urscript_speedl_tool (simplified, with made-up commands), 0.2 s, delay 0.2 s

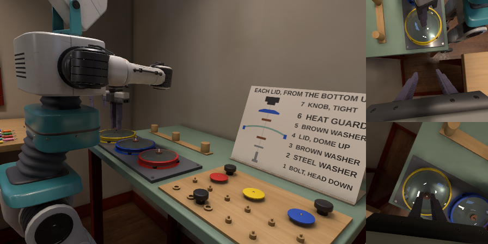R -308 249 1080, 0 100 0, 84 0 -54, 23. L -452 174 1254, 11 99 -13, -74 0 -68, 60. Base. Camera 308, 1 19 98, 100 -4 0

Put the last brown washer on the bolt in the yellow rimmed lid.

right: speedl(in_tool([-0.001, 0.000, 0.008, 0.00, 0.00, 0.00]), a=5)
right: rq_move(217)
left: speedl(in_tool([0.000, 0.000, 0.000, 0.00, 0.00, 0.00]), a=5)
left: rq_move(136)
set_base([0.000, 0.000, 0.00])
